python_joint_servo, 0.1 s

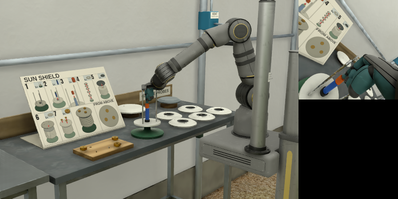R joints -60 10 -10 117 -65 59 116, 427 211 985, 28 -12 -95, 85 -42 31, 0, tips 17 37 68, 15 41 105, 5 37 62. Torso joints 515. Base. Camera -687 1350 1355, 68 -70 -22, -72 -70 0
arm.servo_j([-1.042, 0.171, -0.172, 2.040, -1.133, 1.024, 2.022])
arm.gripper.move(0.000)
arm.move_thumb(0.017, 0.037, 0.068)
arm.move_index(0.015, 0.041, 0.105)
arm.move_middle(0.005, 0.037, 0.062)
torso.move(0.515)
base.move(0.000, 0.000, 0.000)

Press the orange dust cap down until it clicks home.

arm.servo_j([-1.038, 0.198, -0.173, 2.051, -1.133, 1.003, 2.038])
arm.move_index(0.015, 0.036, 0.103)
torso.move(0.514)
